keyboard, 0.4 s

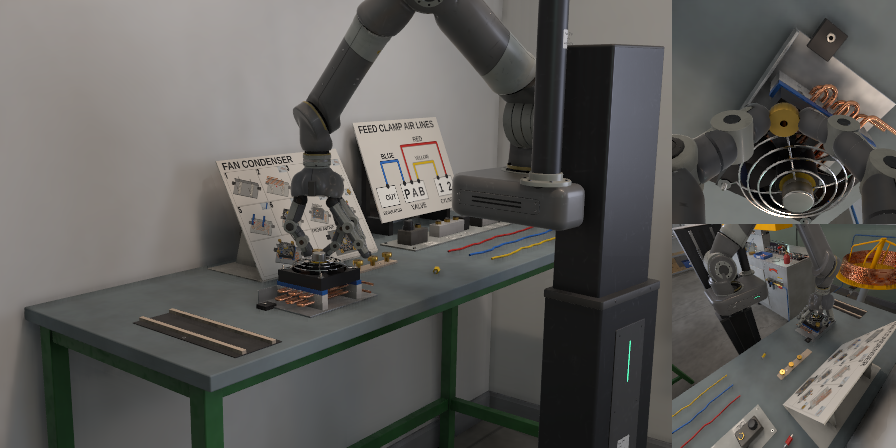R -40 370 1699, 0 100 0, 99 0 -16, 18, tips 0 -22 175, 30 95 176, 0 19 177, -30 108 170. Base. Camera 466, 0 18 98, 100 0 0

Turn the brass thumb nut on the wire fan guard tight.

> z3 thumb 0 -25 10 middle 0 37 18
